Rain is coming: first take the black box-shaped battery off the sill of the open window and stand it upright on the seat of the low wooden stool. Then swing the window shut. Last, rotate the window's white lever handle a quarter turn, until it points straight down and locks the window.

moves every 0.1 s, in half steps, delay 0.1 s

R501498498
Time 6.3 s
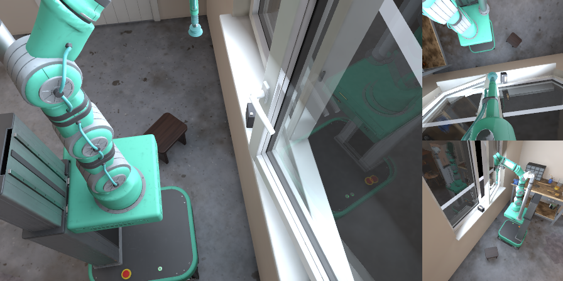C562 R488637393500600500486500599040e424612344

R507510504
R519528511
R533550520
R545568528
R554578533
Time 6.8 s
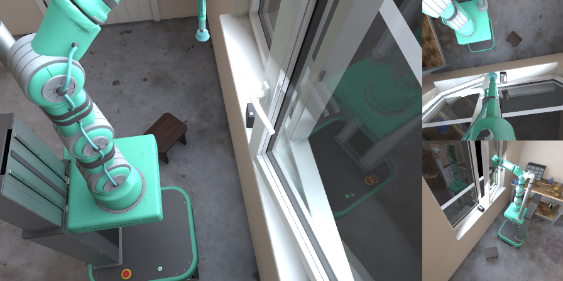C562 R493645396500600500486500599040e425612344

R555580534
R555582534
R554582533
R554582533
R554582533
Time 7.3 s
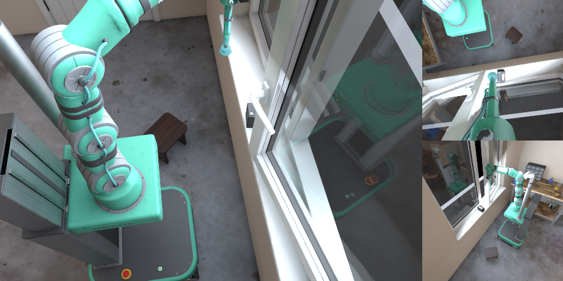C562 R508668406499600499486501599040e433613350

R552584531
R551584530
R549586526
R547588525
R546590523
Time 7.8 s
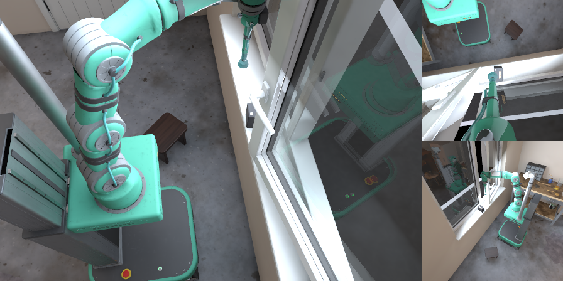C562 R522692415499600499486501599040e444616358

R543590521
R541590519
R541592517
R538596514
R536596513
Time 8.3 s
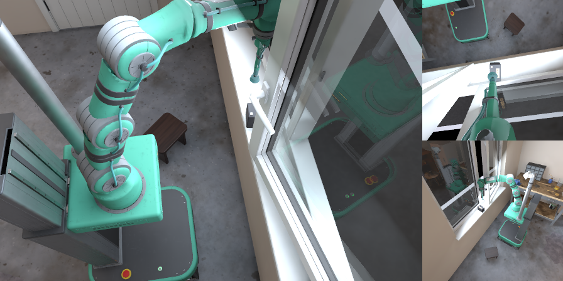C562 R534718421499600499486501599040e456623366

R535596511
R532596509
R529594506
R526590504
R520574501
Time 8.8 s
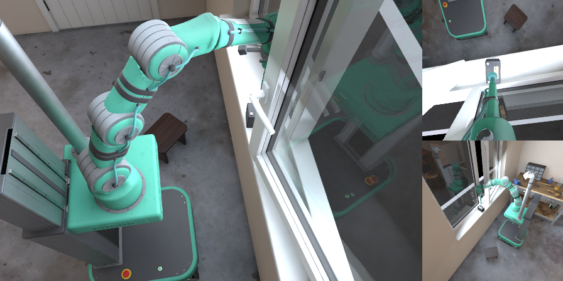C562 R543745425499600499486501599040e469632374

R513552500
R507526501
R501508498
hold
hold
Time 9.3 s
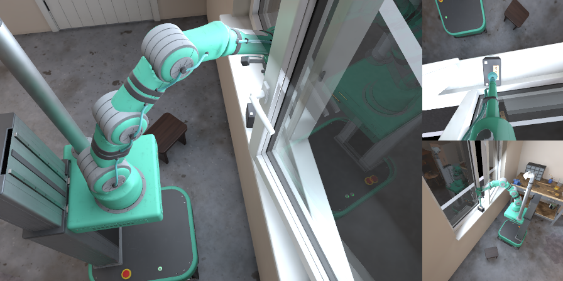C562 R546756425500600500486500599040e474637377

hold
hold
hold
R498496496
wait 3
R498514499
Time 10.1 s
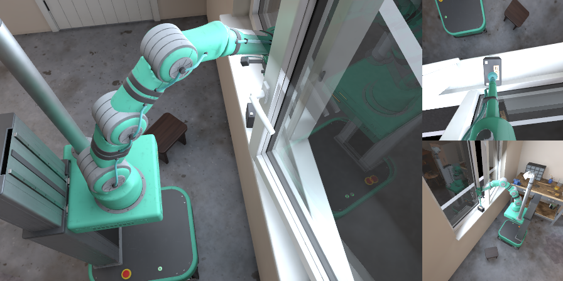C562 R546755425500600500486500599040e473637376

R500532497500500500460
R500536497
R503530497
R501524498
R500520497
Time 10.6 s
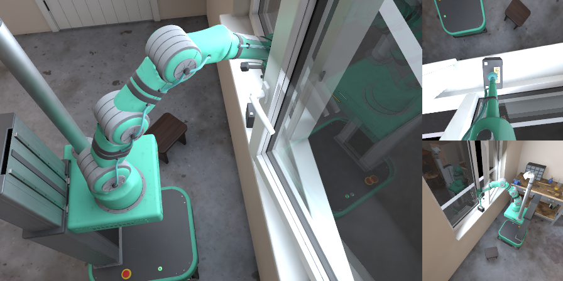C562 R546763424500600499486501599000e476639378

R498518499
R498516499
hold
R500504500
hold
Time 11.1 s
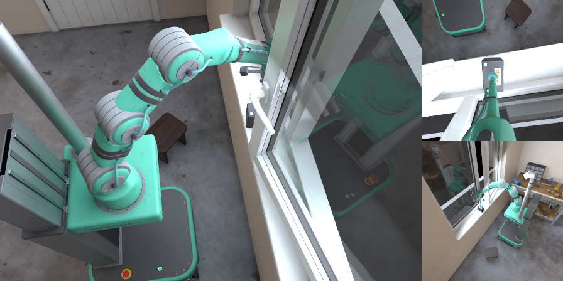C562 R546767424500600500486500599000e477641379

hold
R498488499
R494472498
R486448498
R477430499
R451432495
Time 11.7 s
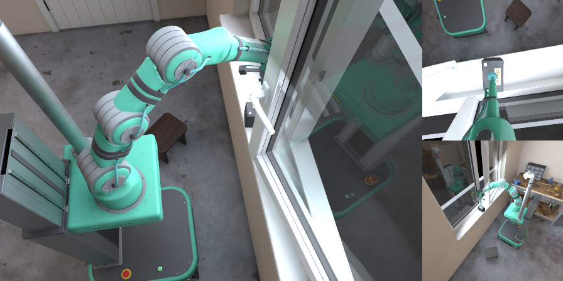C562 R544763424499600499486501599000e475639377

R424456491
R410476489
R407490489
R406502496
R407516505
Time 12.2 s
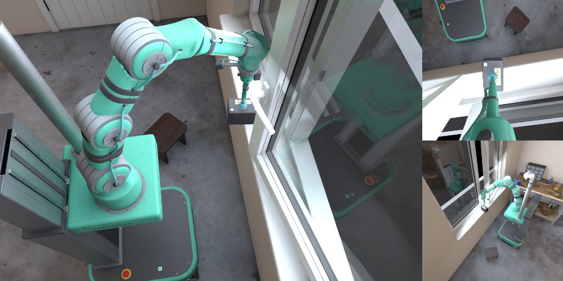C562 R524755421501600500486500599000e459627371

R409534514
R417546524
R424556530
R431562535
R436566538
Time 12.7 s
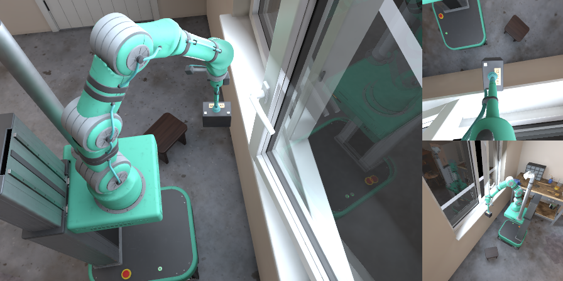C562 R500768426501600500486500599000e451627374

R439568540
R445570543
R448572545
R450574547
R450574544
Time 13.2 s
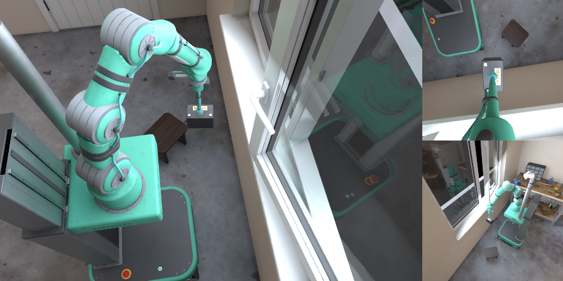C562 R483789437500600499486501599000e452636389

R450574544
R448572545
R450572547
R451572545
R450574544
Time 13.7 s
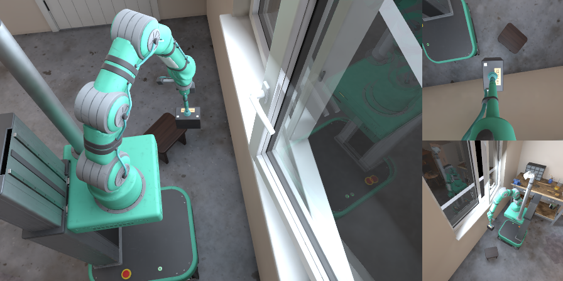C562 R470810448500600499486501599000e450652406

R448574545
R448572545
R450572547
R450574544
R450574547
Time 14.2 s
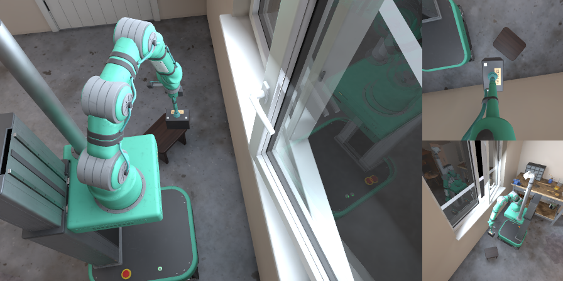C562 R454835462500600499486501599000e443672422

R448572545
R450572547
R451572545
R450572547
R448572545e466586534
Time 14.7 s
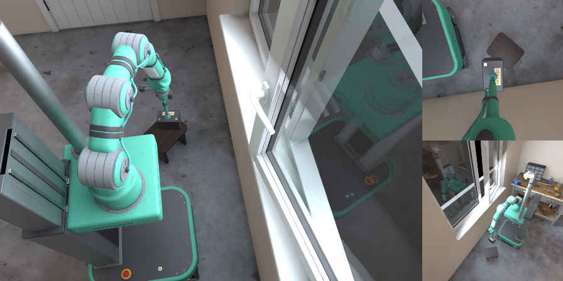C562 R439858474500600499486501599000e434695432

R451570545
R454566542
R460556537
R473538529
R482520519
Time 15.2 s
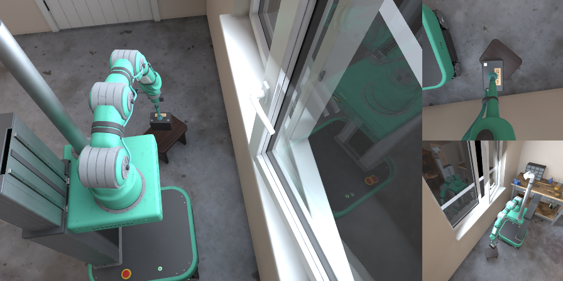C562 R426878485500600499486501599000e425719437

R492504509
hold
hold
hold
hold
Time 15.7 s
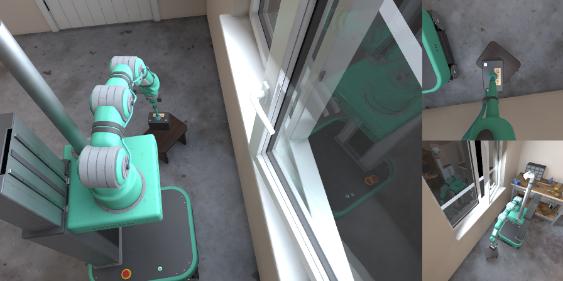C562 R423883488500600500485500599000e423724437

hold
R502490501
R503490503
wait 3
R501492498
R500504500e500504503
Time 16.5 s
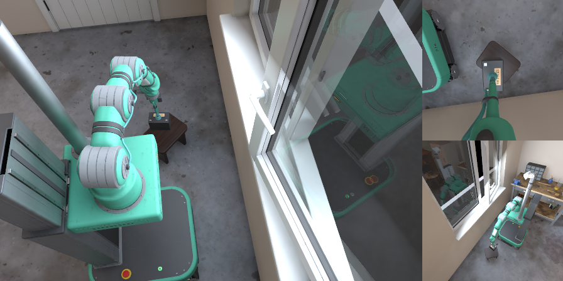C562 R424883488500600500486500599000e423725437

R500522500e500522503
R500536497e500536503
R502540501e500542500
R500544503e500548500
R500540500e500542500
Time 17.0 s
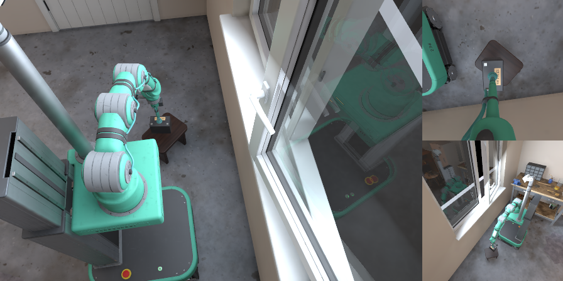C562 R424894488500600500485500599000e423734437

R500532500e500534500
R502524501e500526500
R500514500e500514503
hold
Re500490503
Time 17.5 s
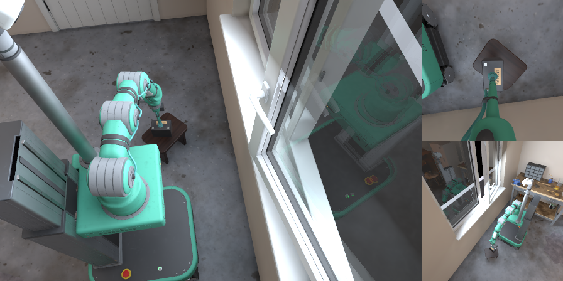C562 R424904488500600500485500599000e423745437

hold
hold
hold
R501502517
R501516533
